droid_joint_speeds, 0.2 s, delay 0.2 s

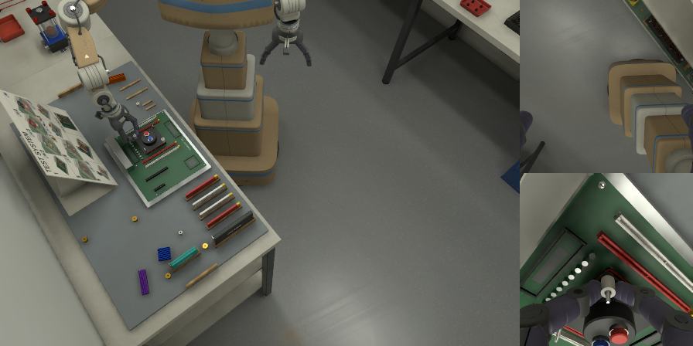R joints 86 32 -112 64 -57 17 -43, 483 -283 66, 4 23 -97, -98 17 0, 6, tips 0 -10 145, 0 12 146. L joints 143 28 -124 105 -73 42 -110, 369 255 360, 0 0 -100, 0 -100 0, 126, tips 0 75 146, 0 -74 147. Torso joints 555. Base. Camera 1314 224 1388, -47 -3 -88, -5 100 0

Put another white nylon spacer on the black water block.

[0.00, 0.00, 0.00, 0.00, 0.00, 0.00, 0.00, 0.90, 0.000, -0.028, 0.006, 0.000, 0.034, 0.006, 0.00, 0.00, 0.00, 0.00, 0.00, 0.00, 0.00, 0.00, 0.000, 0.000, 0.000, 0.000, 0.000, 0.000, 0.000, 0.000, 0.000, 0.00]
